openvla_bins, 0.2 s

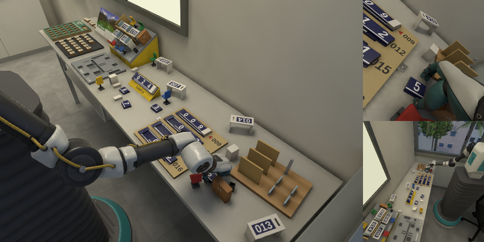R 117 198 874, 1 73 68, 77 -44 46, 54, tips 16 12 124, 23 81 126, 6 81 126, -10 40 66, -21 39 59. Base. Camera 754, -1 -74 -68

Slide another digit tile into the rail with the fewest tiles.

128 129 129 127 128 128 143 128 128 128 128 128 128 128 128 128 128 128 128 128 128 128 128 128 128
